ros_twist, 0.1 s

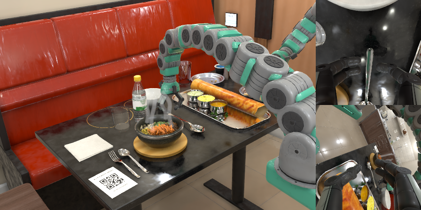R 501 -93 202, -22 91 -36, 32 42 85, 30, tips 0 -24 145, 12 23 147, -12 23 147. L 779 219 26, -6 3 -100, 1 -100 -4, 30, tips 0 24 129, 12 -23 130, -12 -23 130. Camera -463 977 711, 80 -44 -41, -51 -86 -7

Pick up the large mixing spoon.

right_twist: {linear: {x: 0.000, y: 0.000, z: 0.000}, angular: {x: 0.00, y: 0.00, z: 0.00}}
right_gripper: {position: 0.031}
right_thumb: {thumb_x: 0.000, thumb_y: 0.000, thumb_z: 0.000}
right_index: {index_x: 0.000, index_y: 0.000, index_z: 0.000}
right_middle: {middle_x: 0.000, middle_y: 0.000, middle_z: 0.000}
left_twist: {linear: {x: -0.003, y: -0.010, z: -0.031}, angular: {x: 0.00, y: 0.00, z: 0.00}}
left_gripper: {position: 0.030}
left_thumb: {thumb_x: 0.000, thumb_y: 0.000, thumb_z: 0.000}
left_index: {index_x: 0.000, index_y: 0.000, index_z: 0.000}
left_middle: {middle_x: 0.000, middle_y: 0.000, middle_z: 0.000}
